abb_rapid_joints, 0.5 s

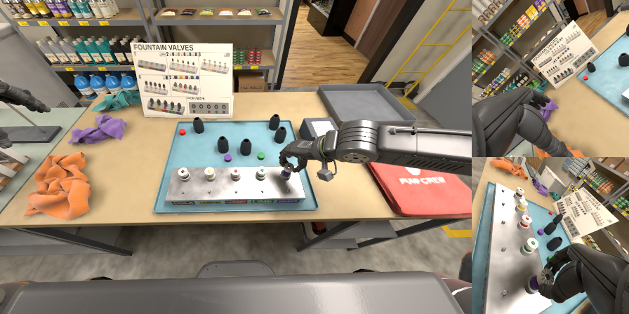R joints 110 70 -122 137 66 -43 32, 403 -173 106, 0 0 -100, 73 68 -1, 21, tips 13 23 104, 20 57 105, 5 56 104, -8 34 48, -18 34 43. L joints 45 114 -24 123 103 -65 24, 382 402 308, 0 0 -100, -100 0 0, 81, tips 13 10 103, 18 -89 104, 3 -89 105, -11 -90 102, -24 -88 86. Torso joints 665. Base. Head -1 53. Camera 126 -1 527, 60 -1 -80, -2 -100 0
T_ROB_R: MoveAbsJ [110.4,70.3,-122.2,136.6,65.9,-43.2,32.2], vmax, fine, tool0;
T_ROB_R: g_MoveTo 20.9;
T_ROB_R: Set_thumb [12.7,23.0,104.2];
T_ROB_R: Set_index [19.9,57.0,104.8];
T_ROB_R: Set_middle [5.0,55.9,104.3];
T_ROB_R: Set_ring [-8.1,34.5,47.6];
T_ROB_R: Set_little [-18.0,34.0,43.2];
T_ROB_L: MoveAbsJ [44.8,114.0,-23.9,123.3,103.0,-64.9,23.8], vmax, fine, tool0;
T_ROB_L: g_MoveTo 80.6;
T_ROB_L: Set_thumb [12.6,10.3,103.3];
T_ROB_L: Set_index [17.8,-89.0,104.3];
T_ROB_L: Set_middle [3.4,-89.5,105.3];
T_ROB_L: Set_ring [-10.6,-90.1,102.1];
T_ROB_L: Set_little [-23.7,-87.9,85.8];
Set_torso [665.3];
Set_base [0.0,0.0,0.0];
Set_head [-1.4,53.0];

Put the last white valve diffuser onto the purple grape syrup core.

T_ROB_R: MoveAbsJ [107.1,69.9,-122.9,135.9,61.2,-41.4,34.1], vmax, fine, tool0;
T_ROB_R: g_MoveTo 6.0;
T_ROB_R: Set_thumb [13.8,35.9,100.9];
T_ROB_R: Set_index [18.9,49.5,102.9];
T_ROB_R: Set_middle [5.0,50.6,102.5];
T_ROB_R: Set_ring [-8.2,34.6,47.4];
T_ROB_R: Set_little [-17.7,34.0,43.2];
Set_base [0.0,0.1,0.0];
